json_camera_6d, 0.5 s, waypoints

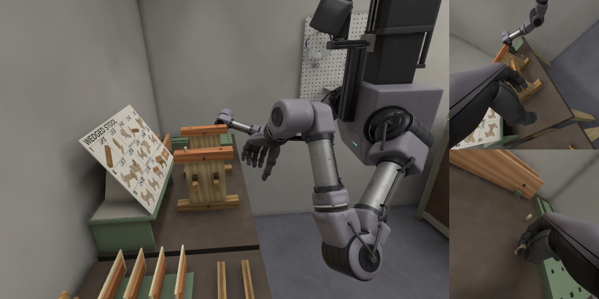R -83 -23 1468, 6 91 41, -89 -14 44, 2, tips 15 39 124, 22 59 125, 5 54 125, -12 42 57, -27 39 53. L 108 58 699, -20 90 40, 13 42 -90, 57, tips 15 -11 124, 24 -82 126, 5 -82 126, -14 -83 121, -36 -83 109. Base. Camera 1416, -5 -91 -40
{"right": {"position": [-0.083, -0.023, 1.468], "rotation": [-0.461, 0.385, -0.799, -0.886, -0.142, 0.442], "gripper": 0.002, "thumb": [0.015, 0.039, 0.124], "index": [0.022, 0.059, 0.125], "middle": [0.005, 0.054, 0.125], "ring": [-0.012, 0.042, 0.057], "little": [-0.027, 0.039, 0.053]}, "left": {"position": [0.108, 0.058, 0.699], "rotation": [0.972, 0.122, 0.203, 0.134, 0.425, -0.895], "gripper": 0.057, "thumb": [0.015, -0.011, 0.124], "index": [0.024, -0.082, 0.126], "middle": [0.005, -0.082, 0.126], "ring": [-0.014, -0.083, 0.121], "little": [-0.036, -0.083, 0.109]}, "base": [0.000, 0.000, 0.000]}

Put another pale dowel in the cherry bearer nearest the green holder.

{"right": {"position": [-0.107, -0.083, 1.409], "rotation": [-0.457, 0.378, -0.805, -0.888, -0.140, 0.438], "gripper": 0.000, "thumb": [0.016, 0.049, 0.121], "index": [0.021, 0.053, 0.123], "middle": [0.005, 0.051, 0.123], "ring": [-0.012, 0.043, 0.056], "little": [-0.027, 0.040, 0.051]}, "left": {"position": [0.108, 0.058, 0.699], "rotation": [0.972, 0.122, 0.203, 0.134, 0.425, -0.895], "gripper": 0.057, "thumb": [0.014, -0.011, 0.124], "index": [0.024, -0.083, 0.126], "middle": [0.005, -0.083, 0.126], "ring": [-0.014, -0.082, 0.121], "little": [-0.035, -0.082, 0.109]}, "base": [0.000, 0.000, 0.000]}
